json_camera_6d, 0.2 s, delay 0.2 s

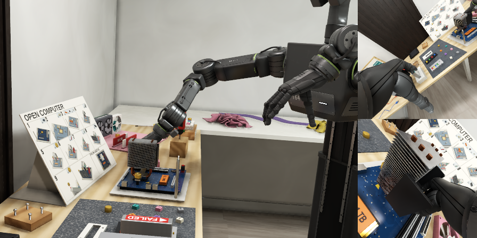R -123 159 1435, -7 98 20, -99 -4 -17, 7, tips 9 26 105, 17 53 105, 6 37 58, -8 35 53, -18 33 48. L 240 5 865, -7 98 20, 100 7 -2, 81, tips 13 10 103, 18 -89 104, 3 -90 105, -11 -90 102, -24 -88 86. Base. Camera 513, 6 -98 -20
{"right": {"position": [-0.123, 0.159, 1.435], "rotation": [0.155, 0.210, -0.965, -0.985, -0.038, -0.166], "gripper": 0.007, "thumb": [0.009, 0.026, 0.105], "index": [0.017, 0.053, 0.105], "middle": [0.006, 0.037, 0.058], "ring": [-0.008, 0.035, 0.053], "little": [-0.018, 0.033, 0.048]}, "left": {"position": [0.240, 0.005, 0.865], "rotation": [0.036, -0.199, 0.979, 0.997, 0.073, -0.022], "gripper": 0.081, "thumb": [0.013, 0.010, 0.103], "index": [0.018, -0.089, 0.104], "middle": [0.003, -0.090, 0.105], "ring": [-0.011, -0.090, 0.102], "little": [-0.024, -0.088, 0.086]}, "base": [0.000, 0.000, 0.000]}

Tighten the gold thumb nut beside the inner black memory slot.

{"right": {"position": [-0.122, 0.159, 1.435], "rotation": [0.154, 0.210, -0.965, -0.985, -0.038, -0.166], "gripper": 0.006, "thumb": [0.014, 0.023, 0.105], "index": [0.012, 0.057, 0.105], "middle": [0.006, 0.037, 0.058], "ring": [-0.008, 0.035, 0.052], "little": [-0.018, 0.033, 0.047]}, "left": {"position": [0.240, 0.004, 0.865], "rotation": [0.036, -0.199, 0.979, 0.997, 0.073, -0.022], "gripper": 0.081, "thumb": [0.013, 0.010, 0.103], "index": [0.018, -0.089, 0.104], "middle": [0.003, -0.090, 0.105], "ring": [-0.011, -0.090, 0.102], "little": [-0.024, -0.088, 0.086]}, "base": [0.000, 0.000, 0.000]}
